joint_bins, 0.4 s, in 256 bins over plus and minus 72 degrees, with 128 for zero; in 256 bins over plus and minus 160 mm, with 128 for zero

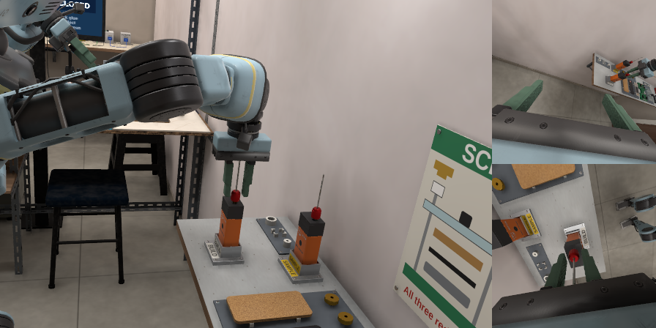R joints 150 26 -122 82 -63 78 146, 588 -185 157, 0 -2 -100, -98 19 0, 28. L joints 34 73 50 137 104 -90 -137, 374 357 315, 66 -38 -65, -18 -92 35, 110. Torso joints 342. Base. Camera 170 -1001 552, 44 83 -34, 90 -43 12

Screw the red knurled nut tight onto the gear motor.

122 131 138 129 120 133 61 66 128 128 128 128 128 128 128 255 128 128 128 128
